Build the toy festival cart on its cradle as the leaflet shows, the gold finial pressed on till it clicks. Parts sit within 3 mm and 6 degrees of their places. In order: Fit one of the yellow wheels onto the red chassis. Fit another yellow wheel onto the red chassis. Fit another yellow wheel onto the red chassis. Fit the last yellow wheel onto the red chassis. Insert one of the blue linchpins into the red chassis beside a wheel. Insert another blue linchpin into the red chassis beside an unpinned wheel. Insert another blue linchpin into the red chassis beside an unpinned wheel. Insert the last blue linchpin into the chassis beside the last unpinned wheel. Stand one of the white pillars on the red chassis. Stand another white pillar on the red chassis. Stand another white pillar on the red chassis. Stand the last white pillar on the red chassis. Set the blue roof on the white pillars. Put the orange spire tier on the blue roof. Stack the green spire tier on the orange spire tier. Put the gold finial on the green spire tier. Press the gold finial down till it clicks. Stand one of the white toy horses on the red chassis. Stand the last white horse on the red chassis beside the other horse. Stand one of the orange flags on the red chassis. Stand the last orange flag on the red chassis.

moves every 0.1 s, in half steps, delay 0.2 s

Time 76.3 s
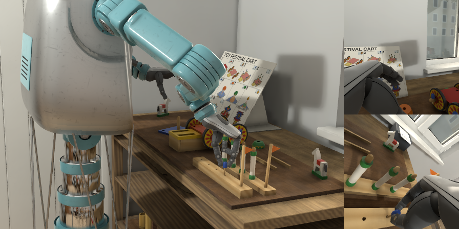C514 R538621610497600492595500470001t515535624i517557626m507544564e515549553 L506599754551565444414534461089t515505624i521402625m504401625e393582750

R532430556500480500500
R533426562500478500500
R529426570500476500500e542486542
R521432576500476500500e546488550
R507444586500476500500
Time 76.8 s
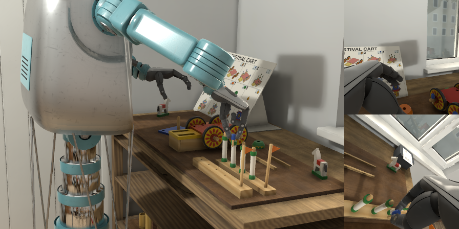C514 R544604621499600492599500483001t515534624i516557626m507544563e520546557 L506599754551565444414534461089t515505624i521402625m504401625e393582750

R491460594500474500500
R475478598500474500500
R467494598500476500500e531520590
R465512598500476500500e523522590
R469526598502476500500e513524586
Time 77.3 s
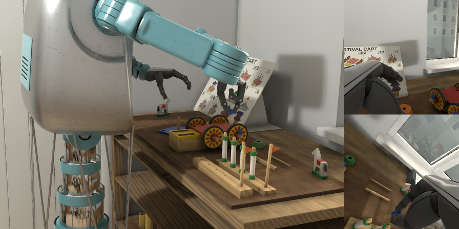C514 R544591647501600491600500508001t515534624i516557626m507545563e531547575 L506599754551565444414534461089t515505624i521402625m504401625e393582750

R479540594502476500500e505526576
R487552590502476500500e499526568
R493560582502478500500e493526560
R497562572502480500500e490524550
R500556550502486500500
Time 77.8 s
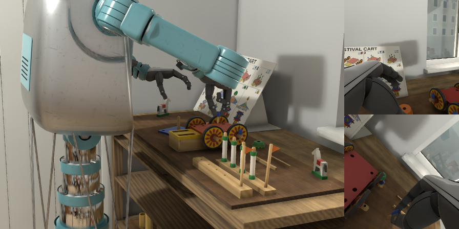C514 R538601672502600491596500530001t515534624i516557626m507545563e535553597 L506599754551565444414534461089t515505624i521402625m504401625e393582750

R500548526502492500500
R500530508
hold
hold
hold
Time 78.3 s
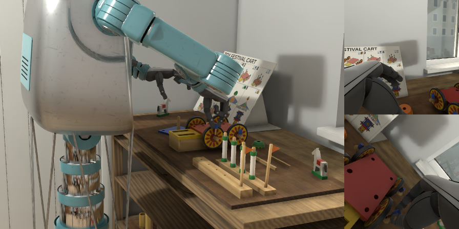C514 R537612681503600492593500538001t515534624i516557626m507545563e532558605 L506599754551565444414534461089t515505624i521402625m504401625e393582750

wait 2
R502500500
R502504500504500498500
R502506500
R500508500
R500510500
R500510500
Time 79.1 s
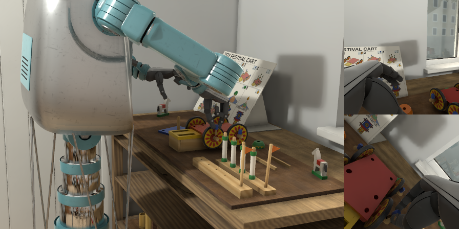C514 R538613681504600494593498538001t515534624i516557626m507545563e532559603 L506599754551565444414534461089t515505624i521402625m504401625e393582750

R500510500
R500510500
R500510502
R500508502
R500508500
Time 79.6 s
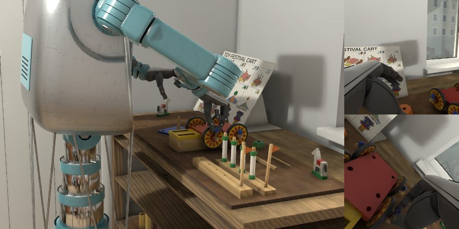C514 R538615681504600494593499538001t515534624i516557626m507545563e531560603 L506599754551565444414534461089t515505624i521402625m504401625e393582750

R500510498
R500510498
R500510500
R500508500
hold
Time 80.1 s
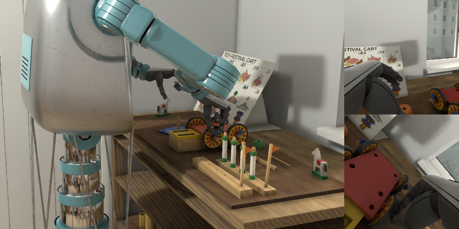C514 R538618681504600494593499538001t515534624i516557626m507545563e531561603 L506599754551565444414534461089t515505624i521402625m504401625e393582750

hold
R500500500t502510497i502490496
Rt501503499i501497499
Rt500499500i500501500
Rt500499500
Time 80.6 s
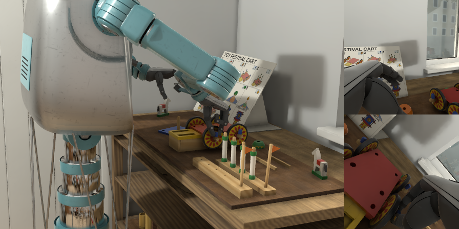C514 R538619681504600494593498538001t515534624i516557626m507545563e530562603 L506599754551565444414534461089t515505624i521402625m504401625e393582750

Rt500498500i500502500
Rt500498500i500502500
Rt500495500i499507500m500500502
Ri499506500m500499505
Rt500498500m500499504
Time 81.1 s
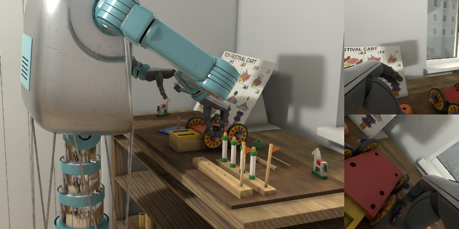C514 R538619681504600494593498538006t515531624i516560626m507545563e530562603 L506599754551565444414534461089t515505624i521402625m504401625e393582750

Rt500501500i500501499m500499507
R500496500t500501500
R500476500m499500505
R500458500e514480500
R500458500m500500502e514478500
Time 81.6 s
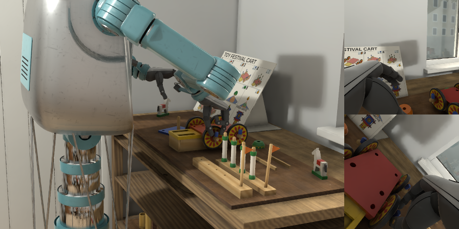C514 R538618681504600494593499538010t515529624i516565625m507543571e530562603 L506599754551565444414534461089t515505624i521402625m504401625e393582750

R500472500
R500486500500500500500
Rm500501501
hold
hold
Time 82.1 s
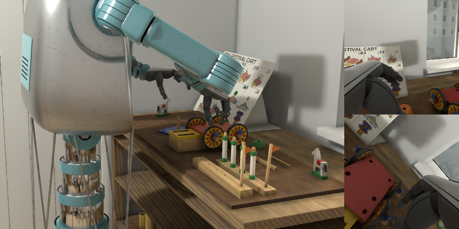C514 R538610681504600495593498538010t515529624i516565625m507543574e533558603 L506599754551565444414534461089t515505624i521402625m504401625e393582750

Rt500499500i499502501m500500501
Rt500490502i500512503m499500509
Rt500476502i500525502m498512533
Rt500465500i503531500m497541548
Rt500468497i503527497m498555540
Ri505517496m500546518
Ri504508498m501529503
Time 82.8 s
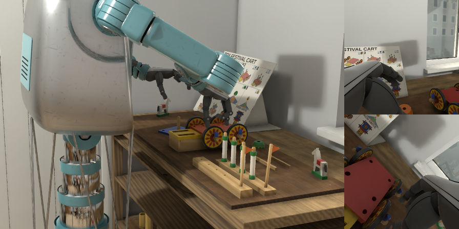C514 R538610681504600495593498538036t515514627i515583628m505547596e533558604 L506599754551565444414534461089t515505624i521402625m504401625e393582750

hold
hold
R504494478502506500500t500505501i500495500m500492499
R506490452502514500500t500511501i500488501m500489499
R509486424504524502500t500514501i500488500m500489499
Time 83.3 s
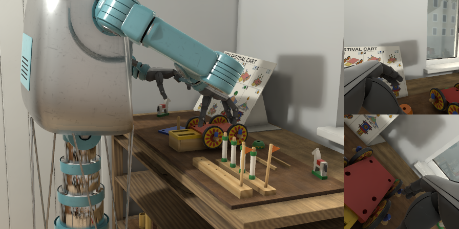C514 R538610681504600495593498538096t515488623i521605624m504605626e533558604 L506599754551565444414534461089t515505624i521402625m504401625e393582750

R511484408506530504500t500513500i500488500m500489500e495488422
R513484398504530504500t500512500i500488500m500488500e491482414
R513482402504530502500t500512500i500487500m500488500e487480418
R509486420502524502500t500513500i500488500m500488500
R506490442502518502500t500511500i500488500m500488500
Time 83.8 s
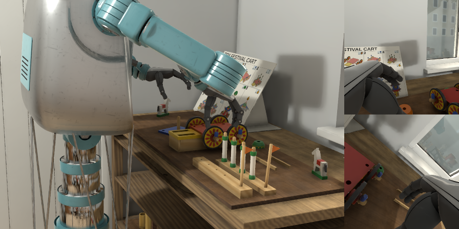C514 R540607662501600498598499518067t515505624i521587625m505588625e531556586 L506599754551565444414534461089t515505624i521402625m504401625e393582750

R504496470500510502500t500510500i500488500m500488500
R502498490t500509500i500495500m500494500
Rt500504500i500496500m500495500
Rt500503500i500498500m500497500
Rt500500499i500499500m499500500
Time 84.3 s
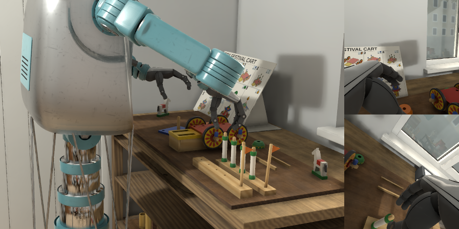C514 R542604649500600500600500504035t515520624i521570625m505571625e529553575 L506599754551565444414534461089t515505624i521402625m504401625e393582750

R500502500t500505499i500496499m500499500
R500516500t500501500i500499500
R500532500t500504500i500497500m500498500
R500542500t501507499i500496499m500497499
R500544500t500503500i500498500m500497500
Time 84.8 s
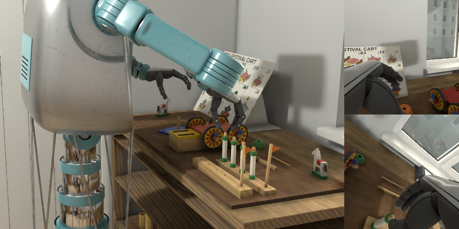C514 R542606649500600500600500504026t515526624i521566625m504568625e529554575 L506599754551565444414534461089t515505624i521402625m504401625e393582750

R500540500t500503500i500496500m500496500
R500534500i500498501m500496501
R500520500t500502500i500496500m500496500
Rt500503500i500496500m500495500
Ri500495500m500495500
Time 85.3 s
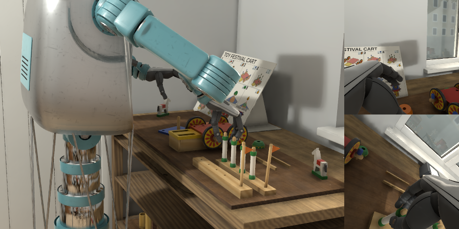C514 R542616649500600500600500504017t515531624i521562625m504564625e526558576 L506599754551565444414534461089t515505624i521402625m504401625e393582750

Rt500503500i500496500m500495500
Rt500503501i500495500m500495500
Rt499498501i500495500m500495500
Rt499500500i500498500m500499500
Rt500506498i500498499m500499499
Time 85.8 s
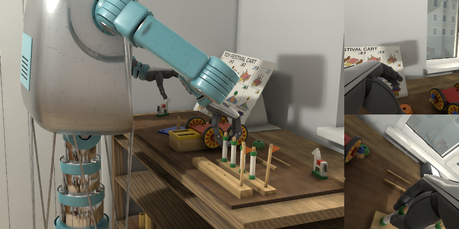C514 R542617649500600500600500504009t516533624i521556626m504557626e526558576 L506599754551565444414534461089t515505624i521402625m504401625e393582750

Rt501512496i500497498m500499498
Rt502514496i500495498m500497498
R500496500t501511497i499494498m500496498
R500478500i499494498m500494498e508486498
R500456504t500505499i499496499e514480502
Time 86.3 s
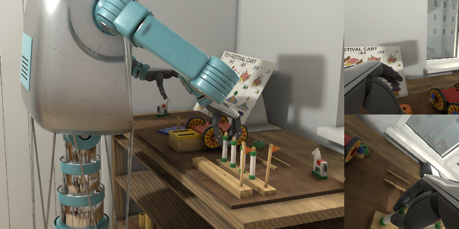C514 R542617649500600500600500504005t516536624i521554625m504557625e526558576 L506599754551565444414534461089t515505624i521402625m504401625e393582750

R502446528500498500500i500497499e520486524
R506446554500496500500m501495498e526492550
R507444574500494500500t499507498m501496498e529492570
R507444582500494500500e529490580
R507450588500494500500e523490588
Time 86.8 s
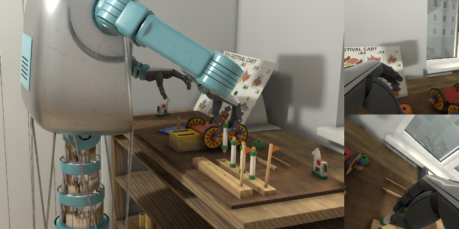C514 R542606654500600500600500506004t516535624i521553625m504556626e530555581 L506599754551565444414534461089t515505624i521402625m504401625e393582750

R507460594500492500500e517490590
R507474598500492500500e509490592
R509486600500494500500t499508497e503492592
R509494600502494500500t500509497i500496499m500495498e495494590
R509500600502492498500t500510496i499496498m500494497e489494588
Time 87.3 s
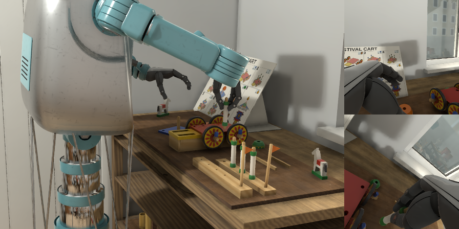C514 R544595676500600500599500511005t516535624i521553625m504556626e535553604 L506599754551565444414534461089t515505624i521402625m504401625e393582750

R509506602502492498500i499495498e483494588
R509510600502494498500t499510497i499495498m501493497e479492586
R509514598502494500500
R507516590502494500500
R505522566502494498500e476488556
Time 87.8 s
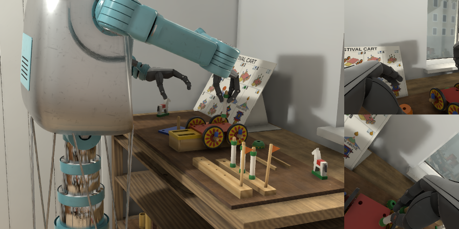C514 R546595705500600499598500517004t516536623i521553625m504556625e532550628 L506599754551565444414534461089t515505624i521402625m504401625e393582750

R504524540e488484534
R504516516e496490514
R502508504
Rt499507498i500498499m500494498
hold
